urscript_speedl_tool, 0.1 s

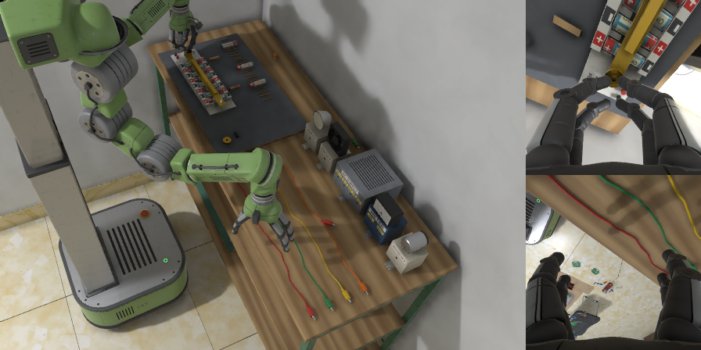R 69 1114 680, 6 99 -10, 92 -9 -38, 126, tips 18 -74 147, 18 74 147, -18 74 147, -18 -74 147. L -221 1130 1486, 1 100 1, -58 1 -82, 7, tips 18 12 147, 18 -11 145, -18 -11 146, -18 12 147. Base. Camera 1206, 5 78 62, 100 -6 0

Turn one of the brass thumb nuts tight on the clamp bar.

speedl(in_tool([0.000, 0.000, 0.000, 0.00, 0.00, 0.00]), a=5) # right
rq_move(0) # right
set_thumb([0.000, 0.000, 0.000]) # right
set_index([0.000, 0.000, 0.000]) # right
set_middle([0.000, 0.000, 0.000]) # right
set_ring([0.000, 0.000, 0.000]) # right
speedl(in_tool([0.004, -0.037, 0.001, 0.09, 0.04, 2.23]), a=5) # left
rq_move(241) # left
set_thumb([0.000, 0.000, 0.000]) # left
set_index([0.000, 0.000, 0.000]) # left
set_middle([0.000, 0.000, 0.000]) # left
set_ring([0.000, 0.000, 0.000]) # left
set_base([0.000, 0.000, 0.00])
